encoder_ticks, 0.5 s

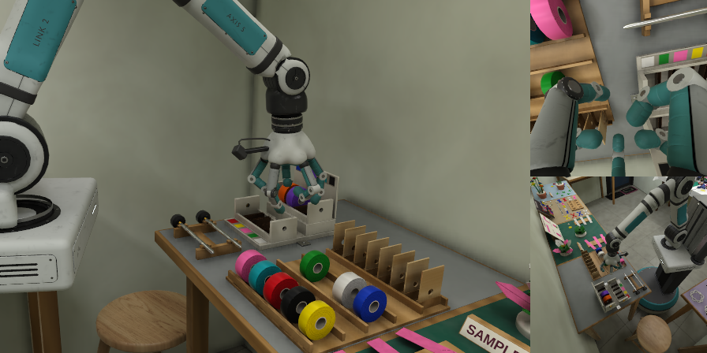R joints -16 16 113 1 46 -31, 540 138 112, 9 4 -100, 69 71 9, 60, tips 0 -32 144, 25 -8 109, 16 22 109, -32 44 147, -26 -9 108. Torso joints 593. Base. Camera 300 -808 448, 19 94 -28, 98 -18 4
1872,2226,3330,2062,2573,1696,60,0,-32,144,25,-8,109,16,22,109,-32,44,147,-26,-9,108,593,0,0,2048

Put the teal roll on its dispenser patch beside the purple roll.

2006,2118,3497,2076,2519,1550,60,0,-32,144,25,-8,109,16,22,109,-33,45,147,-26,-9,108,593,0,0,2048
